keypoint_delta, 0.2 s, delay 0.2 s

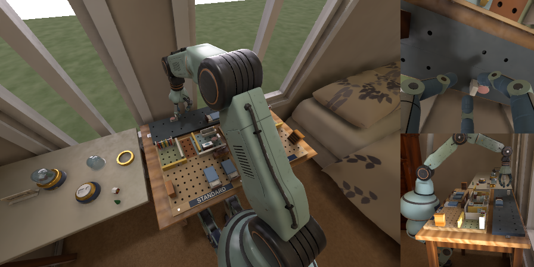R -103 512 540, 2 100 0, -98 1 -21, 34, tips 0 -25 146, 21 13 147, -21 13 146. Base. Camera 604, 0 80 60, 100 0 0

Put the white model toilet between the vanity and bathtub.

R455535522499500513496499491t500500500i500500500m500500500 B500500500
